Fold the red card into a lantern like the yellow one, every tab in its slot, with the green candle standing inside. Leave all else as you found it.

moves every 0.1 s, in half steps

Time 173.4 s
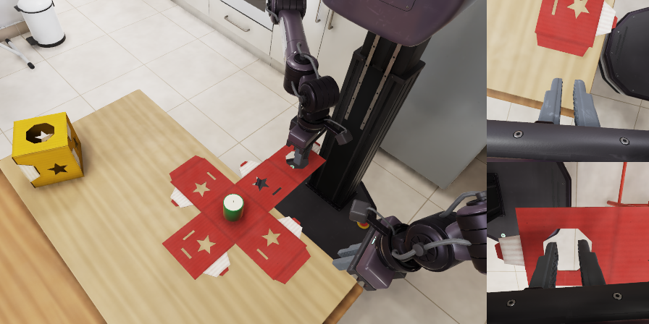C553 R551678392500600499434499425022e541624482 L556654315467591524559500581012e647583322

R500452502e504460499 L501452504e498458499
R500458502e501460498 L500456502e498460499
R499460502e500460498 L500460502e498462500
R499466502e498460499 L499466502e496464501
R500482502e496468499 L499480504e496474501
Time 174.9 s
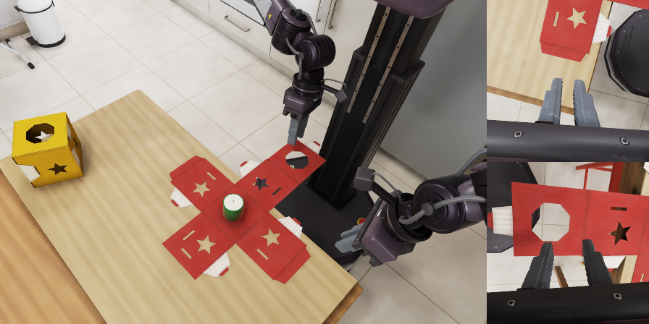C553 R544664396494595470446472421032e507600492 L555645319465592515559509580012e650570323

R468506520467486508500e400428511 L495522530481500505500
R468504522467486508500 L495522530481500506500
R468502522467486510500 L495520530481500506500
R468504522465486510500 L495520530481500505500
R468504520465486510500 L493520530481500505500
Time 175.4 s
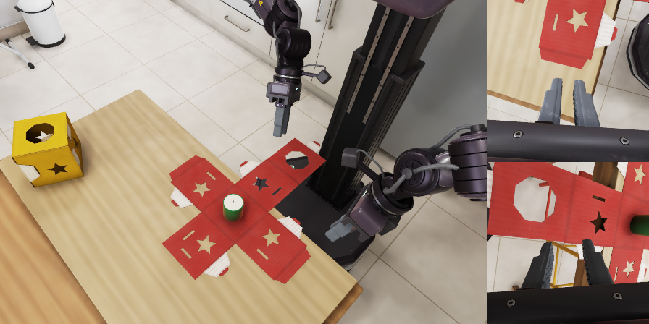C553 R535666401492581442460444428032e491584498 L553651327461592499558526577012e654572327

R467504518467486510500 L493520530481500506500
R467504518467486510500 L495522530483500506500
R467504518465486510500 L495520530482500504500
R469508517465486508500 L493520530481498505500
R471512515467486508500 L493522530481500506500
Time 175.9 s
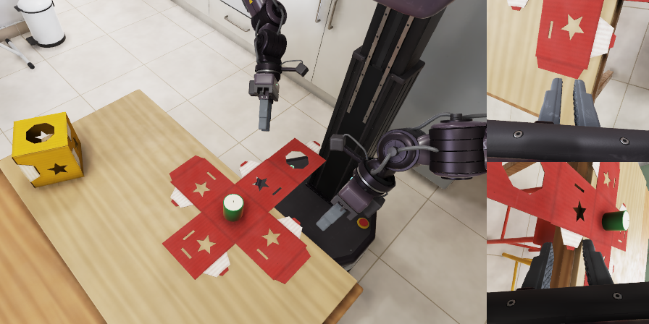C553 R525668406496558419475420445032e490578504 L551657335457588482556542571012e656576331

R477520507467486510500 L495522530481500506500
R484528502467486510500 L494520528481500506500
R491532496467486510500 L494520528481498506500
R496534493467486510500 L494522528481498505500
R502534489467486510500 L494522526481500505500
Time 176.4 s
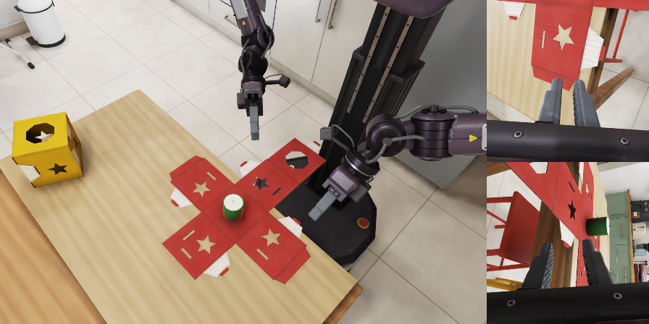C553 R521675406504530405489405470032e496588499 L549664343453582468554556563012e654584336

R503534487467486510500 L494520526479500507500
R504530483467486510500 L496520526479498507500
R507524478469486509500 L496520526481498505500
R508514472477490507500 L494520526481500505500
R505506470487494505500 L494518526481500506500
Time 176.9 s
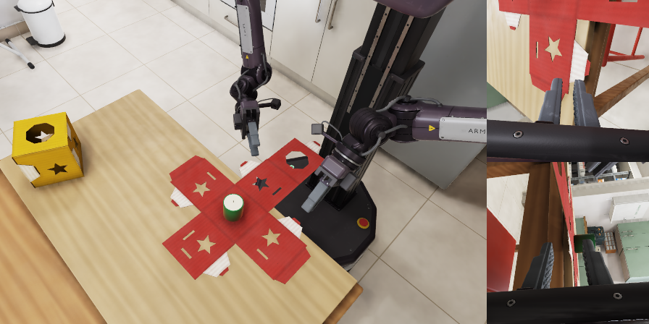C553 R522682400515502401499400497032e513605487 L547670350449573454551569552012e645595343

R504502481 L498510517
R501500496498498500500 L501502506496498501500
hold
hold
hold
hold
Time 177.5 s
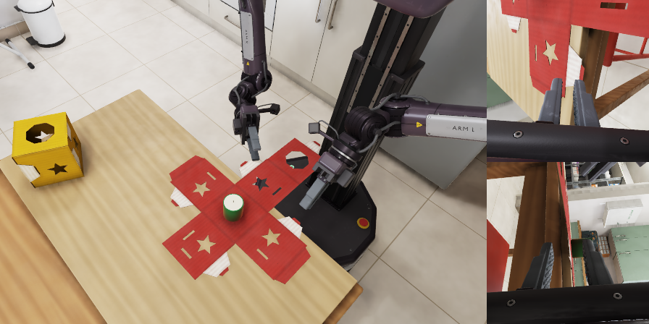C553 R522683398516500401500400500032e515606484 L547672352449569450550572548012e642599346

R502498500
R501498498 L502498500
hold
hold
hold
R506500480 L500508500
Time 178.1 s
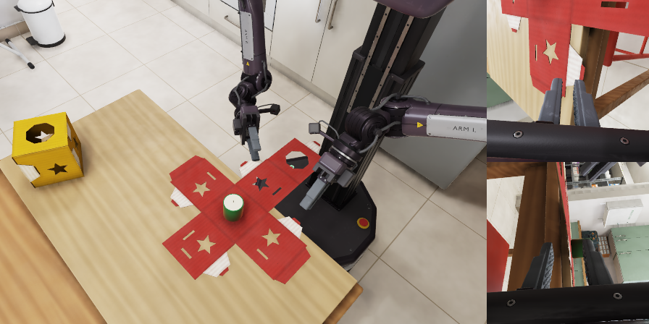C553 R522683397516500401500400500032e515606484 L547671352449569450550572549012e642599346

R509500459 L497518497
R509498451 L497522495
R510498453 L497520495
R510500453 L497520497
R510500457 L497520497
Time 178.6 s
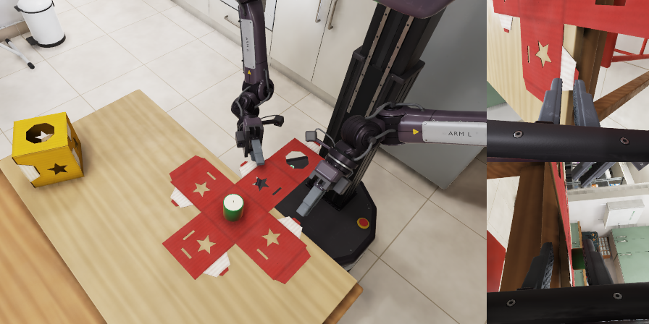C553 R524683385517500401500400500032e515608477 L546677350449569449549572548012e641600347

R507498470 L497520497
R505498485 L497518497
L498510499
hold
R500500500
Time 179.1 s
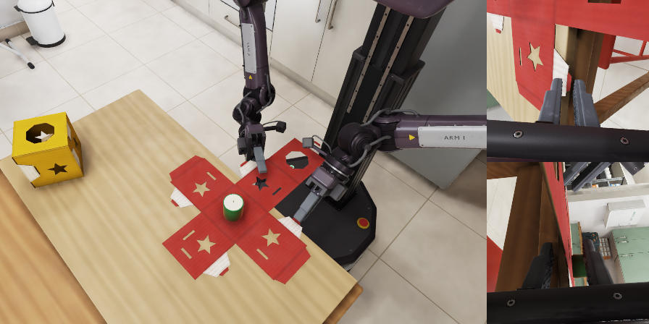C553 R525683380516500401500400500032e516608474 L545681350449569449549572549012e640601348

R500500500500500500468
hold
hold
R502498501
hold
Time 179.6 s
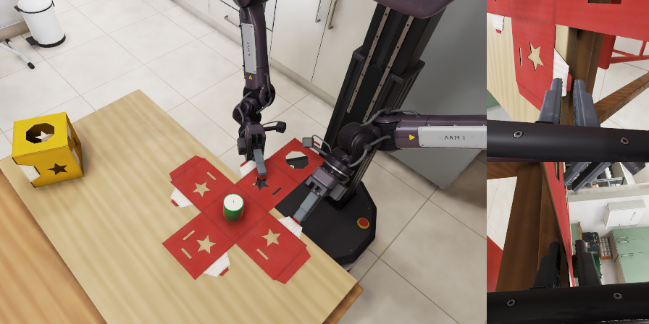C553 R526683380517500401500400500009e516609474 L545681350449569450550572549012e640601348

hold
hold
hold
hold
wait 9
L493508496
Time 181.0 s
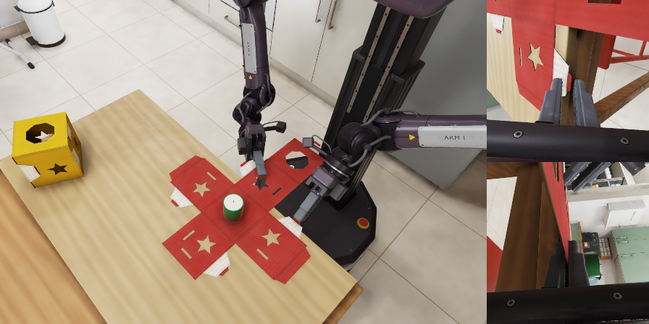C553 R525683380516500401500400500001e516609474 L545681350449569450550572549012e640601348

L487518489501500498500
L488514491510500489500
L495504495520500479500e505482476
L497500497527500475500
L497500497527500473500
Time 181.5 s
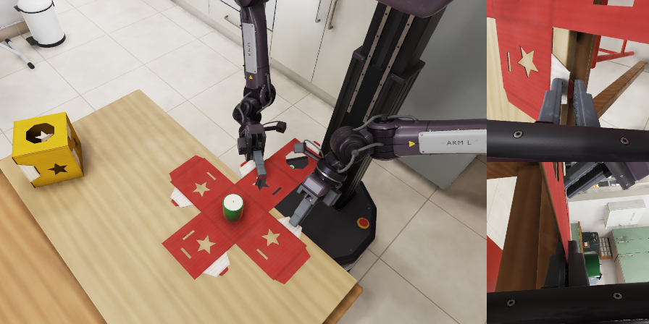C553 R525683380516500401500400500001e516608474 L543683348458581459558558557012e640598345

L498498499525502474497
L497498497525500474500
L497498497525500474500
L497498497525500474500
L499498496525498474500
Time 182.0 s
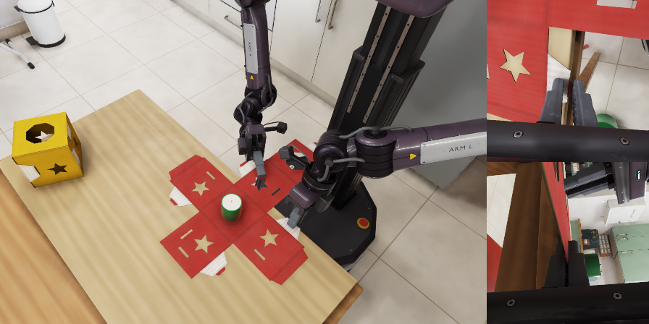C553 R525683379514500401500400500001e517609474 L542683347481596481570527567009e638605357

L499498494525498474503
L499498496523500476500
L500498498520500479500
L497498497515498484500
L497498497511500487500
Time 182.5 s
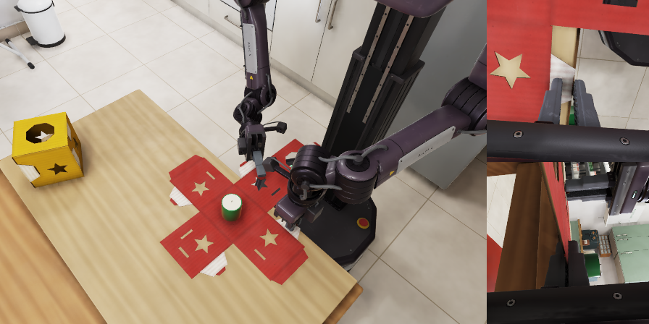C553 R525683380515500401500400500001e516608474 L542682346502600501572498570012e619612375

L495498495508500492500
L495498495505498497500
L494498493
L492500492
L494500491497500503500
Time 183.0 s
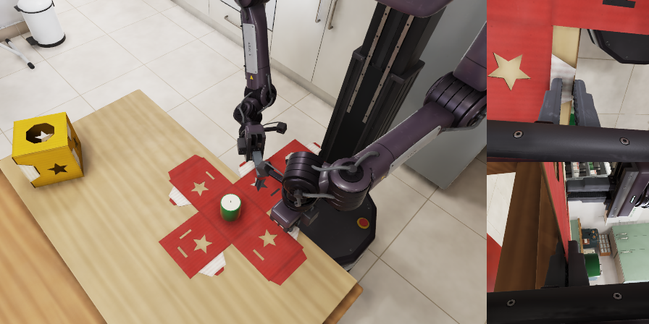C553 R525683379514500401500400500001e517609474 L541682346506600506572491569012e613612378

L494500491493500506500
L494502491490498511500
L496502493490498511500
L499502494494500508500
L500500500
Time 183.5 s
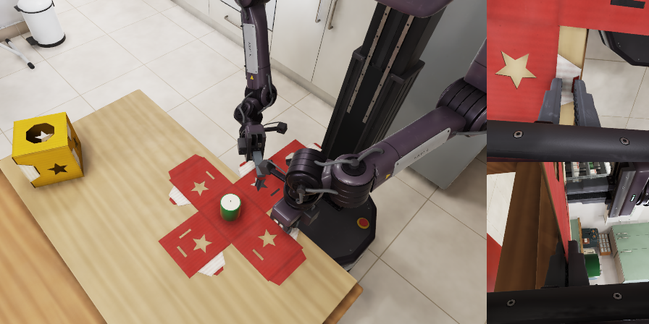C553 R525683379514500401500400500001e517609474 L540682345501600501572499569013e618612374

L505490503
L512478509
L538480524498500500500
L564488537
L577492542
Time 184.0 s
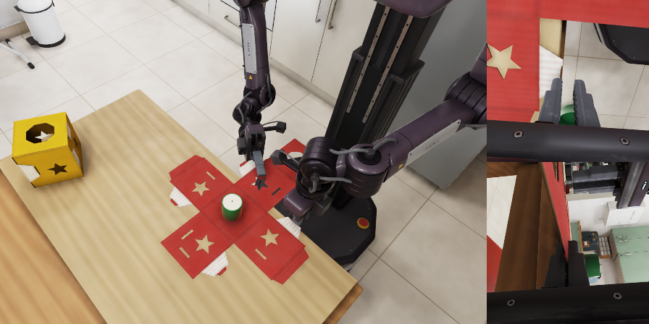C553 R525683380516500401500400500001e516608474 L547679350500600500572500569012e626612380

L572494537
L542498523
L514500507
hold
hold
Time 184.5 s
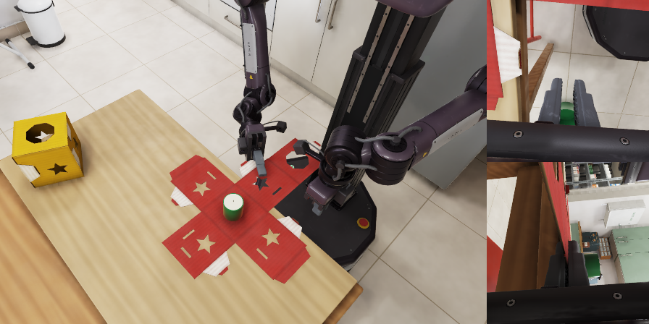C553 R526683380516500401500400500001e516608474 L557678354500600500572500569012e635611385

hold
hold
R508500506 L502504500501490512515
R515498511 L502510500500482525500
R522498515502502500500 L503510497501478531500
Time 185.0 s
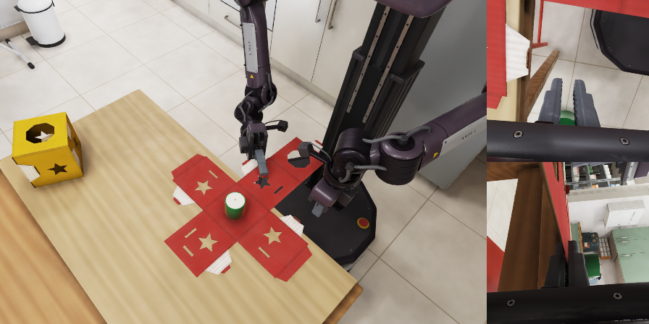C553 R527683381516500401500400500001e516608475 L557680354489599499565508576012e642609381

R520498516501502498500 L502510500501478533500
R511490510509500488500 L500510500501480531500
R502482501522500479500e429468523 L501510498499480531500
R498480499525500474500e423460522 L500510498499480531500
R496480499525498474500 L500510498501480531500
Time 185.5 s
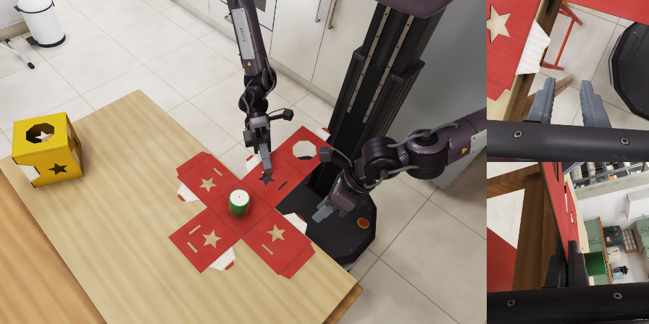C553 R529679382516513402483403485001e505603480 L557683354461592495544523587027e658601377

R496480499527498473500 L501510498501478531500
R495480497526500471500 L501510498499478531500
R495482497524500472500 L502510500499480529500
R495484495525500474500 L501510498500480529500
R494484493525500474500 L501510498501480531500
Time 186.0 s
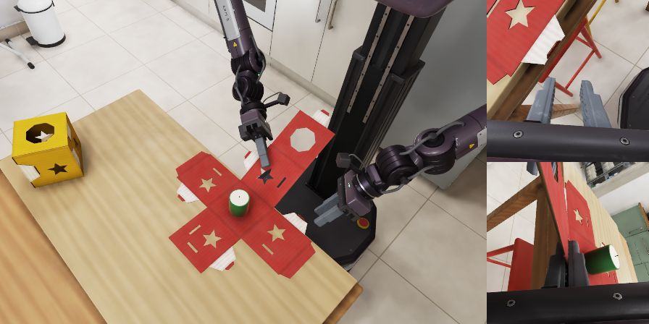C553 R527674381522531408460416462001e492592485 L557686353439578485518532593027e664597384

R492484494525500474500 L499508496501480531500
R492486492526500471500 L499508494501478531500
R490488492526500471500 L499508494499478529500
R489490490524500472500 L495506497499480529500
R489490490526500471500 L495506495501480531500
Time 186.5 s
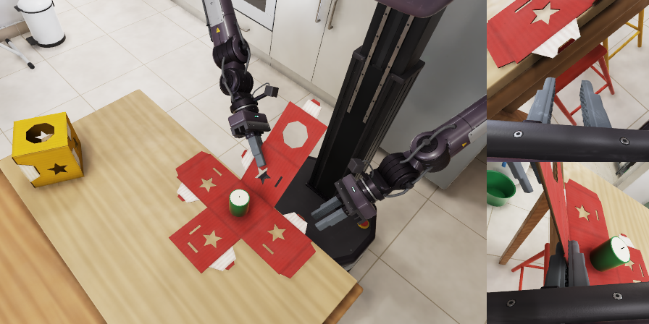C553 R524669378532545417441441445001e484584486 L556688351423558472490533594027e662598393

R489492488526500471500 L494504493501478531500
R489494488527500473500e480482478 L494502491501478531500
R487496489524500472500e482486473 L494500491500480529500
R487498489526500471500 L494500493499480529500
R487500487526500471500 L492498494499480531500
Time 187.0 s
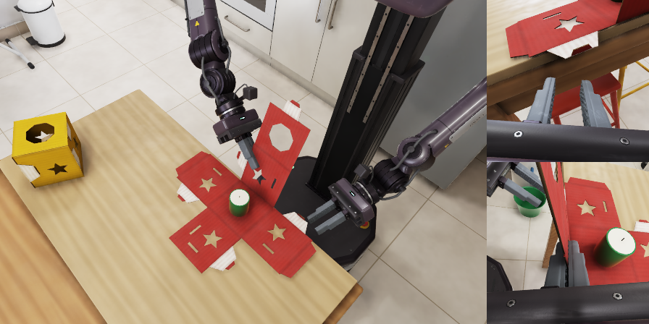C553 R521667375546555430431473433001e479579481 L554689349417535456463525589027e654602400

R487500487526502471500 L492496494501480531500
R489504486527502473500 L494498491500478529500
R489504488525500474500 L494498491500478529500
R495506495514500482500 L492498494501480531500
R500506500 L492498494501480531500
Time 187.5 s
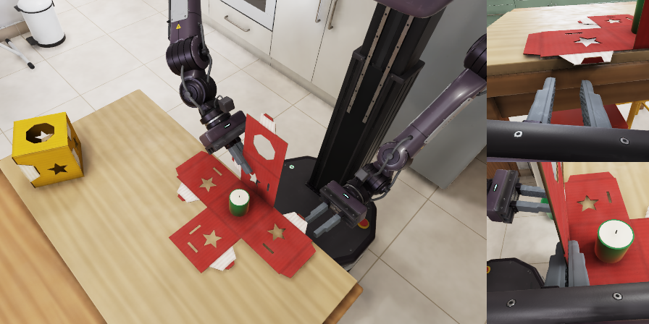C553 R517666372557556440428500431001e477578473 L552688347421511440441510580027e641606405

L492496494500480529500
L492496492500480527500
L487496487500488516500
L482494484
L489482488
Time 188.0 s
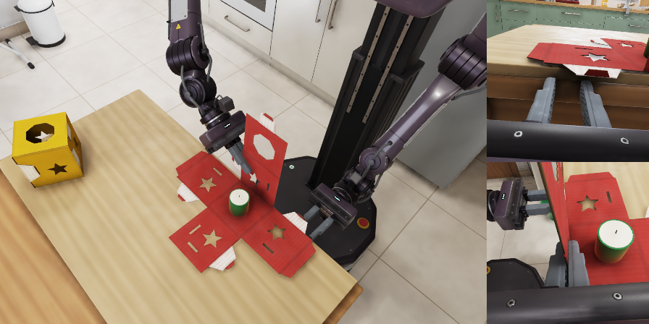C553 R517666372557556440428500431001e477578473 L548687343427500431431500573027e628609404

L497470497500502500500
L500472500500512500500
L496474501502524500500
L494478501504532493500
L493480504509532488500
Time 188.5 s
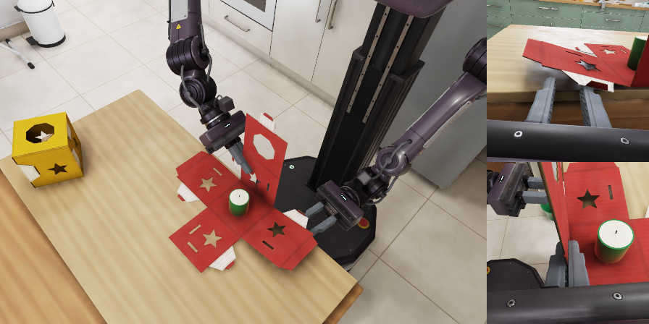C553 R517666372557556440428499431001e477578473 L547681344416505446446501584027e640607402

L489476507509532486500
L488478509509532484500
L490480511508532482500
L488478511506532482500
L489480513504532483500
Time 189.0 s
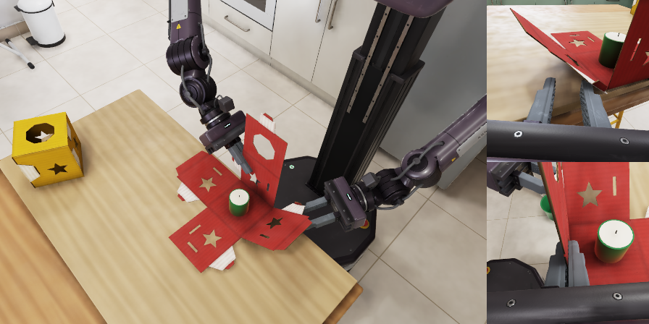C553 R517666372557556440428499431001e477578473 L543674346406523474474500597027e655603392

L487482513504530481500
L485482514504530481500
L485482514502532481500
L483484516502532481500
L481484517500530482500
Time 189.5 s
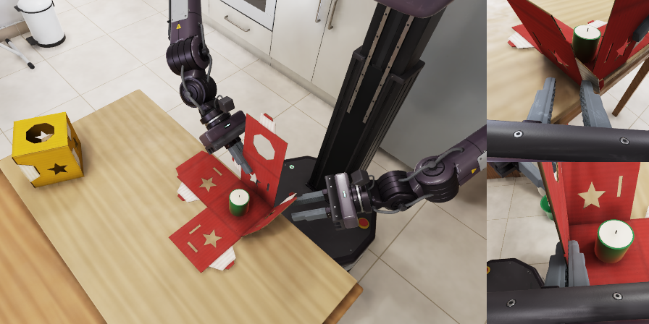C553 R517666372557556440428499431001e477578473 L539670350409541503503500600027e660600377

L481488517498532482500
L483494516498530482500
L490496509499518488500
hold
hold
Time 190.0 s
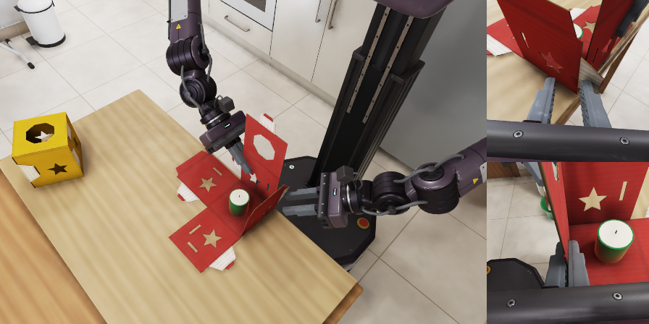C553 R517666372557556440428500431001e477578473 L536669352415551517520500598027e657600366

hold
L487496515500502502500
L474494529500504502500
L473496527
L480496521500498500500
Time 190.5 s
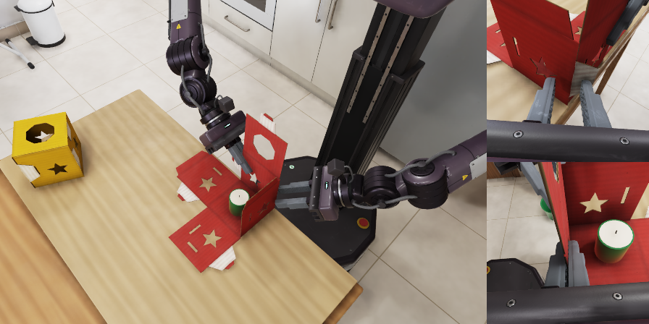C553 R517666372557556440428500431001e477578473 L531668357415550519522500598027e655601367

L487498513500484500500
L491500506500472500500
L495498503498466500500
L495498503498466500500
L495498503500468502500
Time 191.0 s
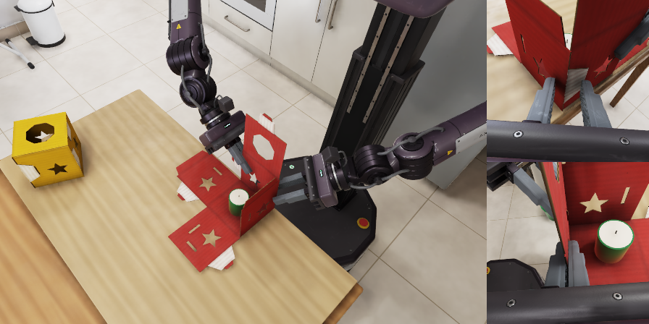C553 R517666372557556440427500431001e477578473 L529668358414550496495501600028e656603381

L496498501500470502500
L498498500500482500500
L502498501
L529494510500502500500
L557488514500506500500
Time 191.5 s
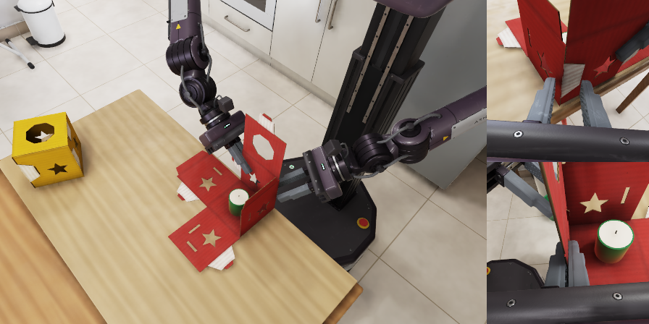C553 R517666372557556440427500431001e477578473 L533668360415551487486500599027e657602389

L569478494500510502500
L561472471500510502500
R505506503502500500500 L535480475
L512494491
R503506503
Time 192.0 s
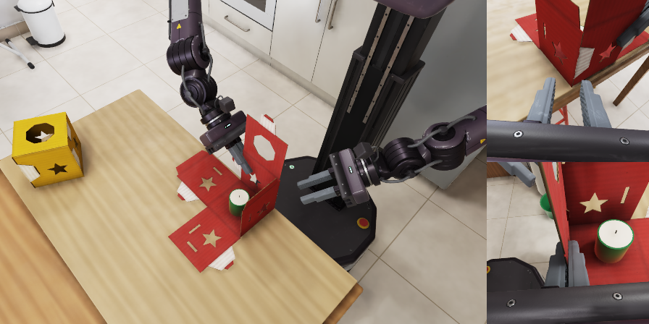C553 R517666372556557440427500431001e477578473 L543663356414550492491500600027e667594383

hold
L500498502
hold
R506506501500508500500 L508500492500500500481
R513506493500524500500 L521500477
R518506490500534498500 L529500467
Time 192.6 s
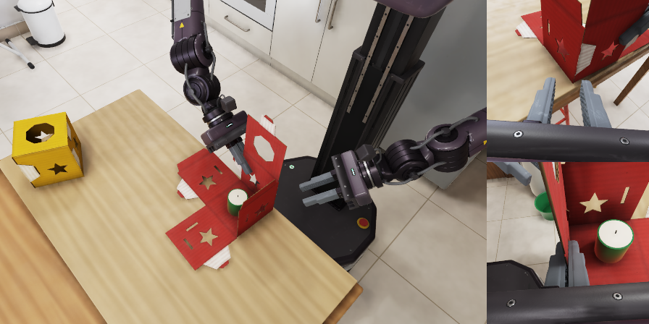C553 R518666371551557436422499438001e478579476 L545663353414550492491500600027e669593382

R521506485499538496500 L533502464
R521506483499538496500 L535502463
R520506481500538498500 L533500464
R518506479498538499500 L530500462
R512506479498538499500e527532500 L532500462
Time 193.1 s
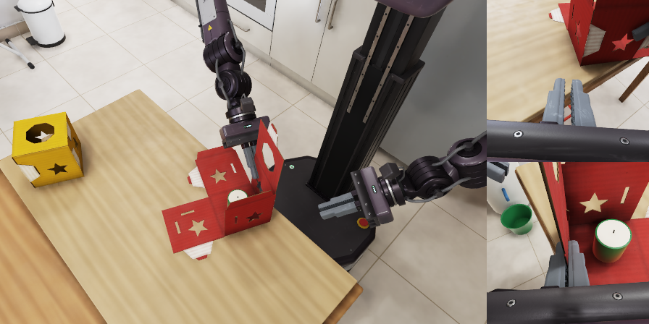C553 R521666367525557422405499469001e484585482 L554664343414550492491500600007e672589377

R512506479500538498500 L533502464
R513506476498538499500 L530502462
R509506475498538499500 L524500472
R509506475498538499500
R506506474498538499500 L503500497
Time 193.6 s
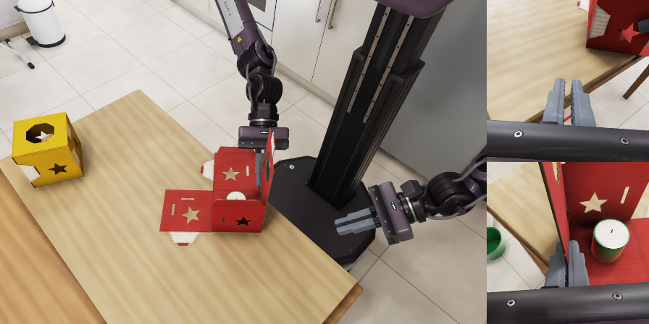C553 R523666361497557418400499504001e493595480 L560664335414550492491500600007e674587373

R504506474498538499500
R502506475498538499500
R502506473498538499500e556538458
R500506473498538500500e557534452
R498506474498538500500
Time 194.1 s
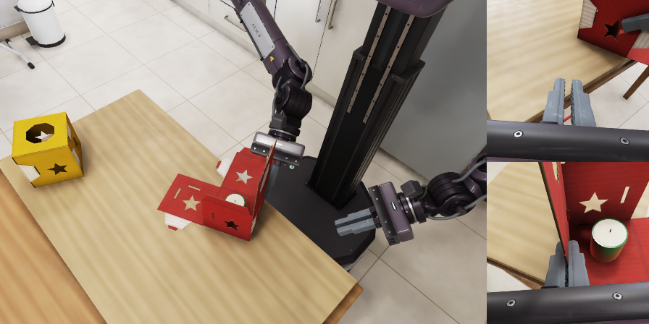C553 R523666354469557424408500538001e507605471 L561664335414550492491500600007e674587373

R496506474498538500500
R494506475498538500500
R492506475498538500500
R490506476498538500500
R492506481498530500500
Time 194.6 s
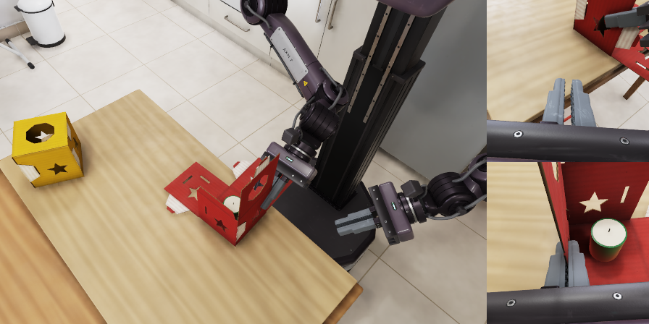C553 R522666348444557440426499567001e524611455 L561664335414550492491500600007e674587373

R494506491
R496506499498504500529 L499498502
hold
hold
R496506501498502500500
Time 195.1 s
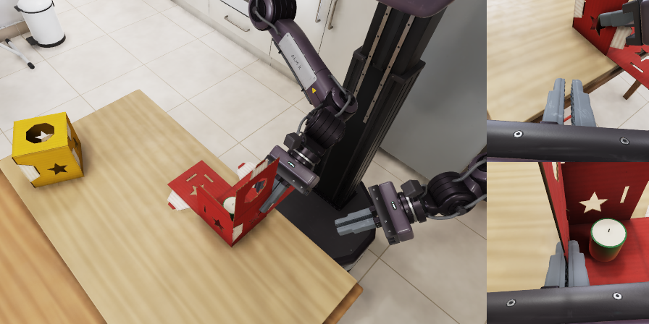C553 R521666347441557443430500572001e527611451 L561664335414550492491500600007e674587373

hold
hold
R501498504
hold
hold
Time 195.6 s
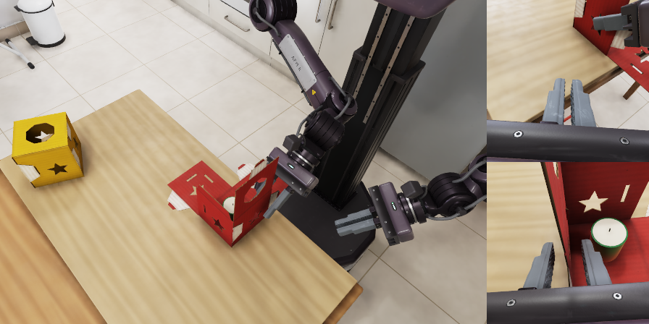C553 R521667346440557443431500572030e528611451 L561664335414550492491500600007e674586373

hold
hold
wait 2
L499500504
R499500504
hold
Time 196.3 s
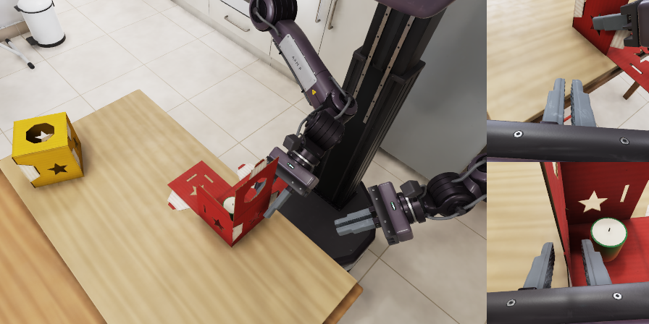C553 R521667347440557443431500572030e528611451 L560664335414550492491500600007e674587374

hold
R500498502
R506494507
R529472528e496502509
R549452550500500500503e503504520
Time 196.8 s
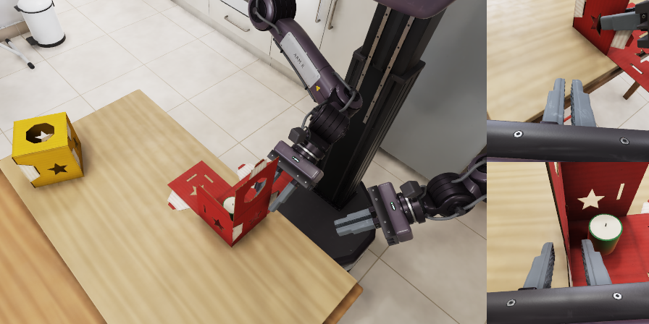C553 R525663350441557443431500572030e528611453 L560664335414550492491500600007e674587374

R546454547499498502500e518506525
R532468534499496506500e526506525
R521478528500490516500e528506531
R517482529500482527500e526506541
R510490535501480531500e518504551
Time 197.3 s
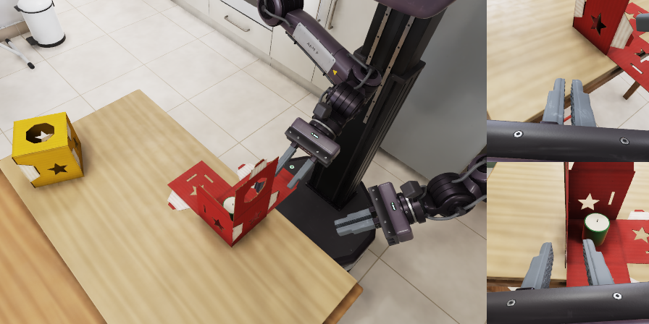C553 R533656359439549437424489565033e533613462 L560664335414550492491500600007e674587373

R503498538501478531500e509500555
R494504538499478531500e501496557
R492510537499478531500e499494556
R490514537501478531500e493492551
R490514537501478531500
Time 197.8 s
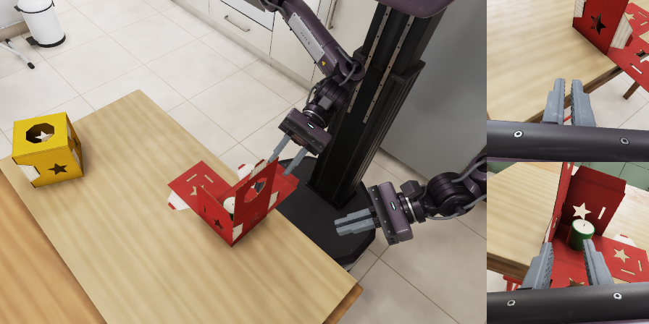C553 R531658369442532425419465548033e533612477 L560664335414550492491500600007e674587373

R490512537499478531500
R488512536499478531500
R488512536501480531500
R488512538501480531500e482488531
R490512537499478531500e482488531
